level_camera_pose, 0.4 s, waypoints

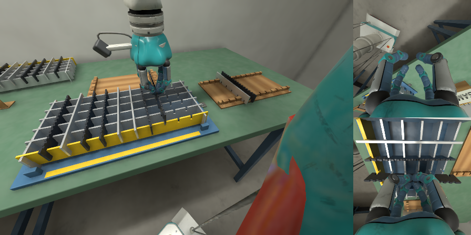R -54 174 286, -1 100 6, 43 -5 90, 3, tips 0 -8 122, 8 0 122, 0 8 122, -8 0 122. L -478 103 -121, 0 100 0, -89 0 -45, 27, tips 0 21 123, 20 0 123, 0 -20 123, -20 0 123. Base. Head -44 44. Camera 269, 0 69 72, 100 0 0
R486544321499600506543495590003t500500500i500500500m500500500r500500500 L380526220500600500411500455027t500500500i500500500m500500500r500500500 B500500500 E500500

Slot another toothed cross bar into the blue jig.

R487546321498600505543496590000t500517489i475499481m500476481r525500482
